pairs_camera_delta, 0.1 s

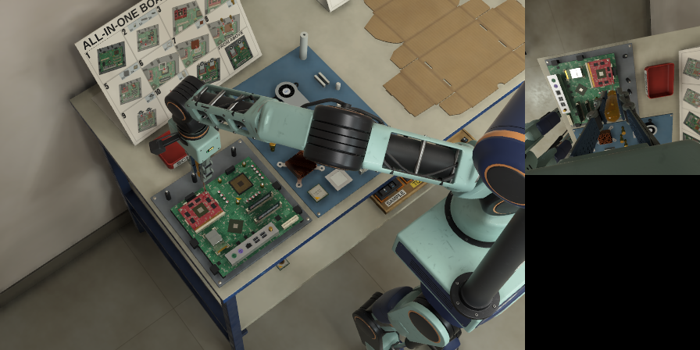R -136 -12 1565, 1 46 89, -67 -66 34, 18. Base. Camera 1521, -2 -47 -88

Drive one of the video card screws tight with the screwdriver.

position x=+1 y=-1 z=+1 rotation rx=-0.5 ry=-12.1 rz=-23.0 grip=-18 | base forward=+0 left=+0 turn_left=+0.0
